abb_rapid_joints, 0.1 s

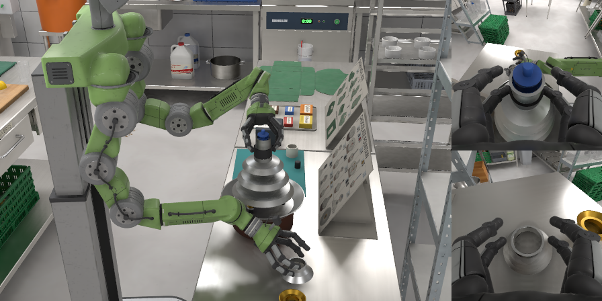R joints -3 -24 34 81 127 46 -54, 578 -275 49, 79 -38 -48, -43 -90 0, 73, tips 18 -44 146, 18 44 146, -18 44 147, -18 -44 147. L joints -2 -10 70 64 111 -132 80, 490 -32 311, 1 -86 -51, -100 -1 1, 75, tips 19 46 147, 18 -45 147, -18 -34 147, -18 34 147. Torso joints 733. Base. Camera 365 -1576 1149, 0 87 -48, 100 -2 -3
T_ROB_R: MoveAbsJ [-3.3,-24.4,33.5,81.1,127.0,46.5,-53.7], vmax, fine, tool0;
T_ROB_R: g_MoveTo 72.6;
T_ROB_R: Set_thumb [18.5,-44.5,146.4];
T_ROB_R: Set_index [18.4,44.1,146.5];
T_ROB_R: Set_middle [-18.4,44.5,146.6];
T_ROB_R: Set_ring [-18.4,-44.2,146.5];
T_ROB_L: MoveAbsJ [-2.0,-10.3,70.0,64.3,111.1,-132.4,80.0], vmax, fine, tool0;
T_ROB_L: g_MoveTo 74.7;
T_ROB_L: Set_thumb [18.5,45.5,146.6];
T_ROB_L: Set_index [18.4,-45.2,146.8];
T_ROB_L: Set_middle [-18.4,-33.9,147.1];
T_ROB_L: Set_ring [-18.4,33.8,146.9];
Set_torso [733.0];
Set_base [0.0,0.0,0.0];

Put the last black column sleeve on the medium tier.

T_ROB_R: g_MoveTo 49.9;
T_ROB_R: Set_thumb [18.4,-32.5,146.4];
T_ROB_R: Set_index [18.4,32.1,146.5];
T_ROB_R: Set_middle [-18.4,32.5,146.6];
T_ROB_R: Set_ring [-18.4,-32.2,146.5];
T_ROB_L: g_MoveTo 74.5;
T_ROB_L: Set_thumb [18.5,45.0,146.8];
T_ROB_L: Set_index [18.4,-45.8,147.1];
T_ROB_L: Set_middle [-18.4,-16.1,143.2];
T_ROB_L: Set_ring [-18.4,16.2,143.1];
